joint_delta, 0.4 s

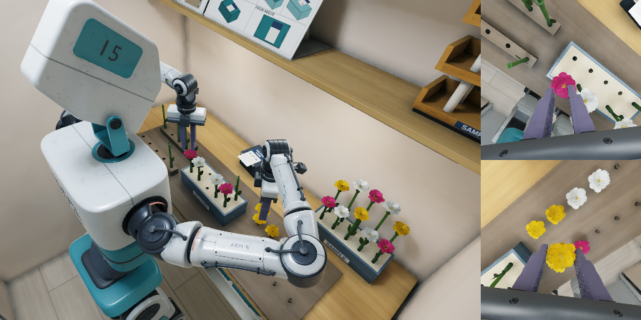R joints 112 60 -99 116 104 -94 104, 394 -263 192, 0 0 -100, -74 -67 0, 45. L joints 126 34 -108 114 -62 81 -64, 374 117 222, 0 -1 -100, 67 -74 1, 24. Torso joints 398. Base. Camera -105 -582 945, 55 49 -68, 72 -69 9

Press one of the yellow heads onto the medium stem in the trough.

R521329532396557492571490 L523670459590460537430500 T499 B500500500
